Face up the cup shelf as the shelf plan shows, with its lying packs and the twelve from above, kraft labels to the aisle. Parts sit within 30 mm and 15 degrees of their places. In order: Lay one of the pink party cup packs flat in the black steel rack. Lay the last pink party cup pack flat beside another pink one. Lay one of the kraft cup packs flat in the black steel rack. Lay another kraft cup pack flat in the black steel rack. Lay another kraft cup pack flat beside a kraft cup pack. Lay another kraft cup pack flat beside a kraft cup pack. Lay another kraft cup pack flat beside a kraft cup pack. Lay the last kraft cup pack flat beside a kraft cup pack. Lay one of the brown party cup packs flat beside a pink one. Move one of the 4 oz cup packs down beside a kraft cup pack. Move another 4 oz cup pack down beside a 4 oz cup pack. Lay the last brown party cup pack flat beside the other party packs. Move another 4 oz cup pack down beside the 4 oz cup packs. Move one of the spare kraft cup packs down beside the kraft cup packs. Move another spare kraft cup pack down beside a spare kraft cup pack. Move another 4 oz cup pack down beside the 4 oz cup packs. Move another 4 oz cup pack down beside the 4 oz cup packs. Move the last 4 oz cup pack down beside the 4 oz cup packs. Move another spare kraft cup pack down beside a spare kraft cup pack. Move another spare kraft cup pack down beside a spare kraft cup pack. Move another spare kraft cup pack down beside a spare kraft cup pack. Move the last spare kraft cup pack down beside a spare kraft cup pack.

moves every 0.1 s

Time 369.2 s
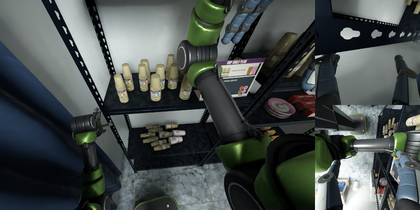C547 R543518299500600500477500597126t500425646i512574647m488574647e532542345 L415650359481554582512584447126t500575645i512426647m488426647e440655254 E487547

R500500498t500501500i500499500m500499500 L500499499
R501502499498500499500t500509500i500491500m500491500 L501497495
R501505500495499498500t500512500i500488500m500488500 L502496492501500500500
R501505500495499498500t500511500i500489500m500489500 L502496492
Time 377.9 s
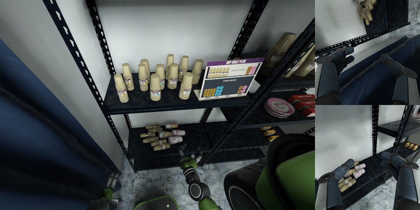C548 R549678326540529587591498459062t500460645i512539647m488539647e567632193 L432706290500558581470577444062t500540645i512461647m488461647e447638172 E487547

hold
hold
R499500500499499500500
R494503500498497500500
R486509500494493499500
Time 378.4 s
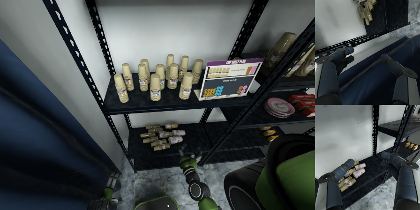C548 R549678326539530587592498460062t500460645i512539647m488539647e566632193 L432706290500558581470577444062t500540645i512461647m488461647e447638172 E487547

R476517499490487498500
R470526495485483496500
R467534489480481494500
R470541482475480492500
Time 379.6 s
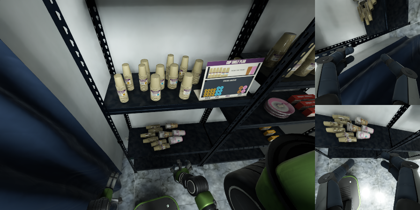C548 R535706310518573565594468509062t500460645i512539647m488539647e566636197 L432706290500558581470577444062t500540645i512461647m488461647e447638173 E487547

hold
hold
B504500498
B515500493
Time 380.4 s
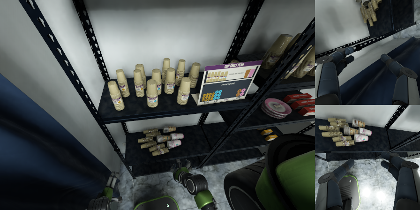C547 R538707316519573565594468509062t500460645i512539647m488539647e568637203 L435707296501558581470578445062t500540645i512461647m488461647e450639179 E487547

B553500475
B544500479
B532500484
B516500492
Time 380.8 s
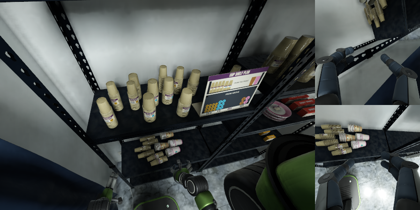C547 R537704311519574565594468510062t500460645i512539647m488539647e569634196 L434704291500559581470577444062t500540645i512461647m488461647e450635171 E487547

hold
hold
hold
hold
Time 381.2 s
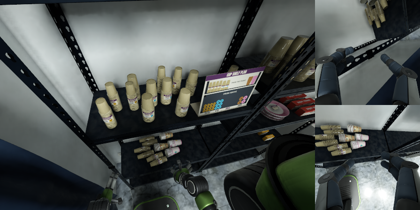C547 R537704311518573565594468510062t500460645i512539647m488539647e568634199 L434704290500558581470578444062t500540645i512461647m488461647e450635173 E487547

hold
hold
hold
hold
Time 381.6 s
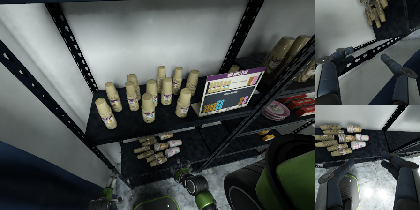C547 R537704311518574565594468510062t500460645i512539647m488539647e569634198 L434704291500559581470577444062t500540645i512461647m488461647e450636172 E487547

hold
hold
hold
hold
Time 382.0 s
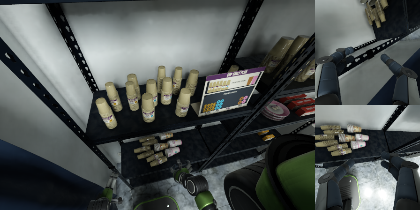C547 R537704312518574565594468510062t500460645i512539647m488539647e568634199 L434704291500558581470577444062t500540645i512461647m488461647e450636173 E487547

hold
R500502501 L500502501
R500505500e500505500 L500505500e500505500
R500510500e500511500 L500510500e500511500
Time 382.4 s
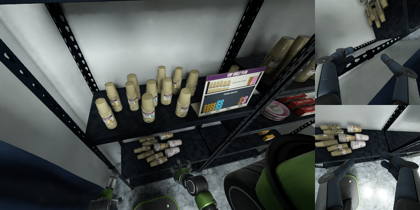C547 R537704311518574565594468510062t500460645i512539647m488539647e568634198 L434704290500558581470577444062t500540645i512461647m488461647e450636173 E487547

R500517500e500518500 L500517500e500518500
R500522501e500523500 L500523500e500523500
R500528501e500526501 L500528501e500526501
R500532501e500527501 L500532501e500527501
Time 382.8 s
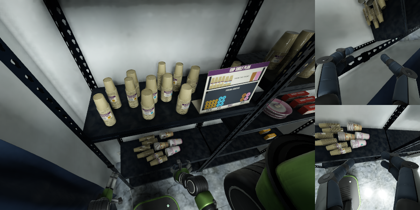C547 R539709309518574565594468510062t500460645i512539647m488539647e571639196 L436709289500558581470577444062t500540645i512461647m488461647e452640171 E487547

R500531500e500527501 L500530501e500527501
R500529500e500527501 L500530500e500527501
R500526500e500527500 L500526500e500527500
R500528500e500527500 L500528500e500527500
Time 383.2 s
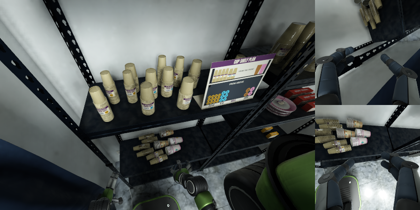C547 R541712307518574565594468510062t500460645i512539647m488539647e573641194 L438712286500558581470577444062t500540645i512461647m488461647e455642169 E487547

R500526501e500527500 L500526500e500527500
R500527501e500527500 L500527500e500527500
R500526501e500527500 L500526501e500527500
R500527500e500527500 L500527500e500527500
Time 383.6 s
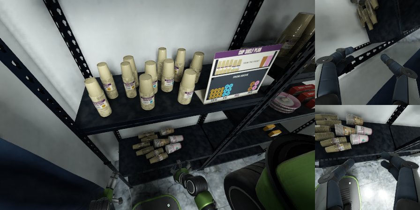C548 R536711309518574565594468510062t500460645i512539647m488539647e568640196 L433710289500558581470577444062t500540645i512461647m488461647e449642171 E487547

R500527500e500527500 L500527500e500527500
R500526500e500527500 L500526500e501527500
R500526500e500527500 L500526500e501527500
R500526501e500527500 L500526501e500527500
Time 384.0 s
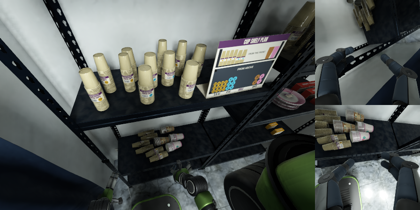C547 R538707309518574565594468510062t500460645i512539647m488539647e569636196 L435707288500558581470577444062t500540645i512461647m488461647e451637171 E487547

R500526501e500527500 L500527501e500527500
R500527501e500527500 L500527501e500527500
R500527500e501527500 L500527500e500527500
R500527500e501527500 L500527500e500527500
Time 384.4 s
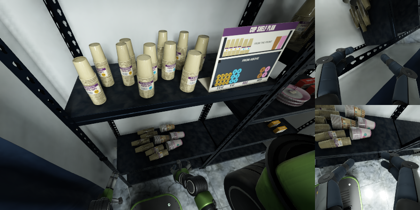C547 R539709310518574565594468510062t500460645i512539647m488539647e571639197 L436709289500558581470577444062t500540645i512461647m488461647e452640172 E487547

R500527500e501527500 L500527500e500527500
R500526500e500527500 L500526500e501527500
R500524500e500527499 L500524500e501527499
R500519500e500524499 L500519500e501524499
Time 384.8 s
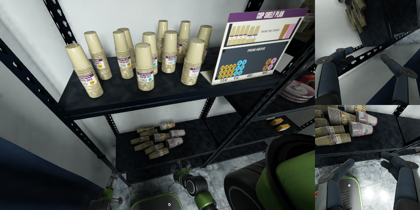C548 R537706307517574565594468511062t500460645i512539647m488539647e570635195 L434706285499558581471577444062t500540645i512461647m488461647e452636168 E487547

R500512501e500517499 L500512500e500517499
L500506501
hold
hold
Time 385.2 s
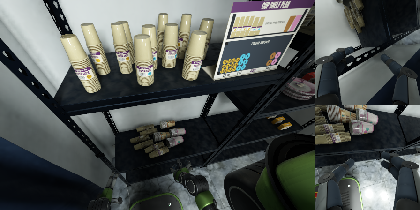C547 R535704307518574565594468510062t500460645i512539647m488539647e566635193 L432704286500558581470577444062t500540645i512461647m488461647e448636168 E487547

hold
hold
R500501500 E504497
E520485
E542470
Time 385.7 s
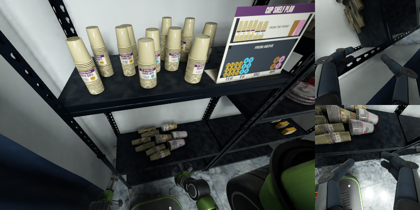C546 R537705306520574565594468508062t500460645i512539647m488539647e566635191 L433705287502558581469577445062t500540645i512461647m488461647e447637169 E488546

E554462
E545468
hold
hold
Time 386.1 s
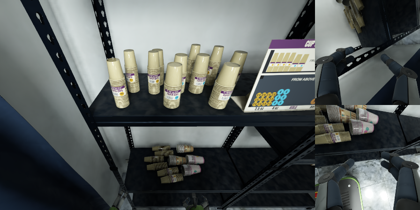C539 R553716298532574560594468490062t500460645i512539647m488539647e559646181 L447716300517558579459577452062t500540645i512461647m488461647e438647182 E499539

hold
hold
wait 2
R497503505499496498500t500498500i500502500m500502500
R495506510498491495500t500490500i500510500m500510500
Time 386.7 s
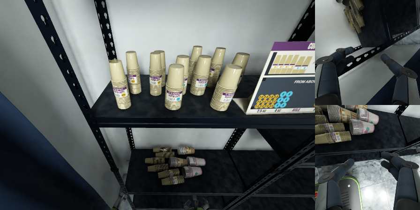C538 R553716298532574560594467491064t500459645i512540647m488540647e558646180 L448716301518558579458577452062t500540645i512461647m488461647e437648182 E500538

R492510516497486493500t500488500i500512500m500512500
R491511520496483491500
R490512522496481490500i500505500m500505500
R489513522496480490500
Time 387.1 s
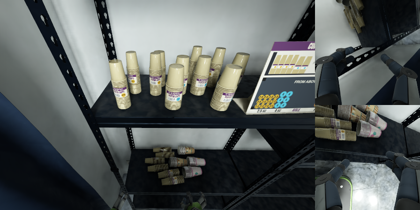C538 R550720304528573562591458507085t500448645i512550647m488550647e559652187 L448716301518558579458577452062t500540645i512461647m488461647e437648182 E500538

R489513523496480490500
R490513523495480490500
R490513523495479490500
R491512523495479490500
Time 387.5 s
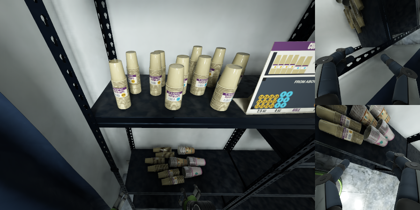C538 R546725312521573565579448533086t500448645i512551647m488551647e559658197 L448716301518558579458577452062t500540645i512461647m488461647e437648182 E500538

R491512523495480490500
R492512523495480490500
R493512524495480491500
R495512525495479491500
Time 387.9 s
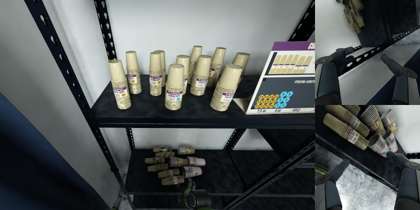C538 R543729320514575565562442553086t500448645i512551647m488551647e558663208 L448716301518558579458577452062t500540645i512461647m488461647e437648182 E500538

R498512526495479492500
R501511527495479492500
R505511527494480493500
R508510527494481494500
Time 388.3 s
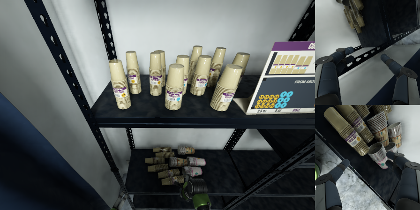C538 R544733329505578563542441570086t500448645i512551647m488551647e555666220 L448716301518559579458577452062t500540645i512461647m488461647e437648182 E500538

R510509525494483495500
R512508524495484496500
R514507523495484497500
R516506522496485498500
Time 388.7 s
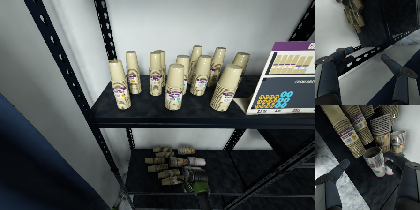C538 R548736337496581558524444580086t500448645i512551647m488551647e554668232 L448716301518559579458577452062t500540645i512461647m488461647e437648182 E500538

R517506520496485498500
R518506519496485498500
R519506517496484498500
R520505516496483498500
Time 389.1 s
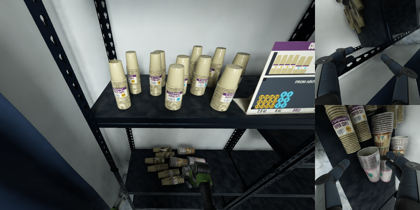C538 R553738343488584553508448585086t500448645i512551647m488551647e554669243 L448716301518559579458577452062t500540645i512461647m488461647e437648182 E500538

R519505513497484498500
R516504509497487498500
R511503505498491498500
hold
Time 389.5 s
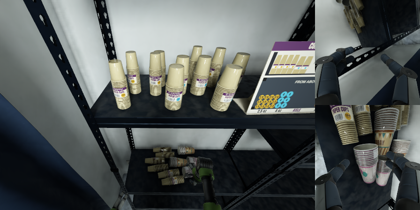C538 R558740346482586548494450587086t500448645i512551647m488551647e555668251 L448716300518559579458577452062t500540645i512461647m488461647e437648182 E500538

hold
hold
R500499500
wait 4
R500499499
hold
hold
hold
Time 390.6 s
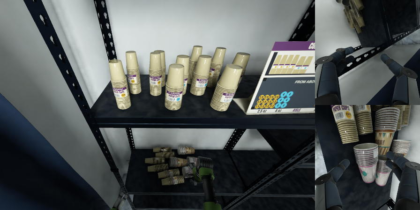C538 R559739346482586548494451587086t500448645i512551647m488551647e555668251 L448716301518559579458577452062t500540645i512461647m488461647e437648182 E500538

R498508503t500496500i500504500m500504500
R497516506t500494500i500506500m500506500
R496523509
R496524510501501501500
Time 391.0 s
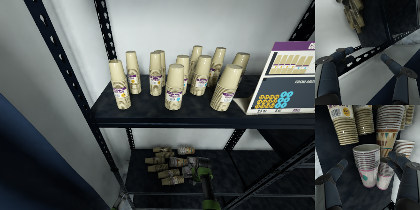C538 R558745349482586548494451587096t500443645i512556647m488556647e555668254 L448716301518559579458577452062t500540645i512461647m488461647e437648182 E500538

R496522510
R496518509
R496515508500500500500
R497511506
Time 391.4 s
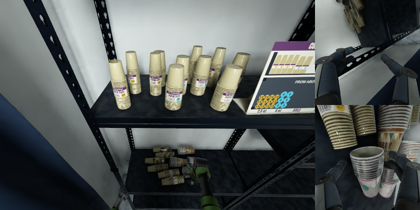C538 R557751351482586548495450586097t500442645i512556647m488556647e556667258 L448716301518559579458577452062t500540645i512461647m488461647e437648182 E500538

R498507504
hold
hold
Rt500504500i500496500m500496500
Rt500505500
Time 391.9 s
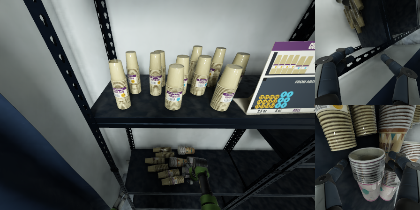C538 R556753352482586548495450587096t500443645i512556647m488556647e556667260 L448716301518559579458577452062t500540645i512461647m488461647e437648182 E500538

Rt500505500i500495500m500495500
Rt500505500i500495500m500495500
Rt500505500i500495500m500495500
Rt500505500i500495500m500495500
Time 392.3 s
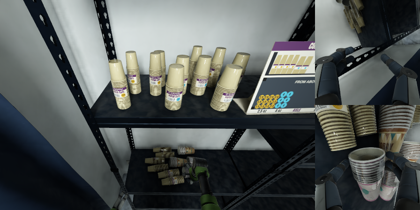C538 R556753352482586548495450587082t500450645i512549647m488549647e556667260 L448716301518559579458577452062t500540645i512461647m488461647e437648182 E500538

Rt500505500i500495500m500495500
Rt500505500i500495500m500495500
Rt500505500i500495500m500495500
Rt500505500i500495500m500495500
Rt500503500i500498500m500498500
Rt500509500i500494500m500494500
Rt500515498i500489499m500489499
Rt500517498i500488499m500488499
